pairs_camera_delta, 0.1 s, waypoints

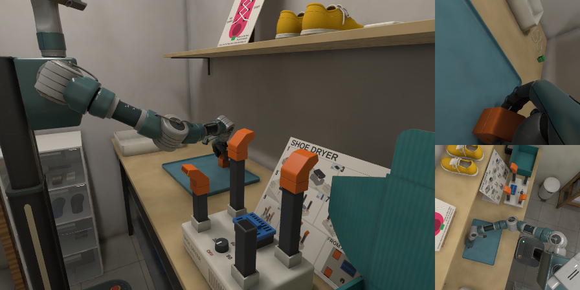R 28 61 1295, 33 83 45, -51 -25 83, 44, tips 15 17 124, 24 76 126, 6 76 125, -10 40 66, -21 40 59. Base. Camera 497, -1 -96 -30

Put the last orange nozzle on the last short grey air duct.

position x=+0 y=-1 z=+0 rotation rx=-0.4 ry=-0.5 rz=+0.2 grip=-19 thumb thumb_x=+1 thumb_y=+18 thumb_z=-4 index index_x=-1 index_y=-11 index_z=-2 middle middle_x=+0 middle_y=-10 middle_z=-3 ring ring_x=+0 ring_y=+0 ring_z=-2 little little_x=+0 little_y=+0 little_z=-1 | base forward=+0 left=+0 turn_left=+0.1
